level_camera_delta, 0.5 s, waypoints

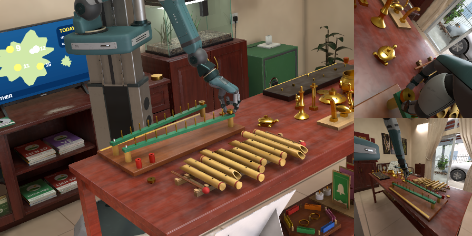R 140 678 1813, 0 100 0, 88 0 -47, 9, tips 11 30 124, 19 64 125, 7 44 70. Base. Camera 1551, -4 36 93, 100 10 0

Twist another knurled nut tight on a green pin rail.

R500500500500500500508t506494500i495506500m500500500 B500500500
